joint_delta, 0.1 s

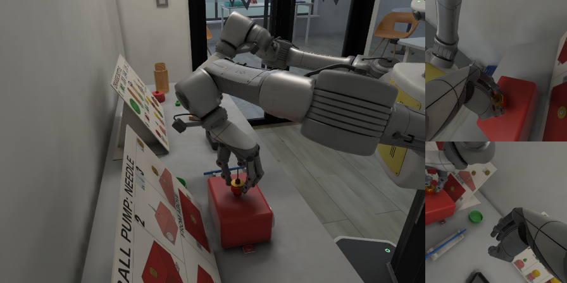R joints 87 42 -52 106 75 -81 41, 651 9 203, 0 0 -100, 76 64 0, 22, tips 15 32 134, 25 69 136, 6 70 135, -11 44 71. L joints 105 62 -92 99 135 -112 -138, 542 278 117, 0 0 -100, 96 -27 0, 25, tips 15 -29 135, 26 -70 136, 6 -70 136, -11 -43 71. Torso joints 520. Base. Camera 490 853 546, 16 -86 -48, -99 -17 -3

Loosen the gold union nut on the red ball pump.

R500500500500500500500501t500500500i500500500m500500500r500500500 L507531472461581581670487t500492497i499501498m500500498r500500498
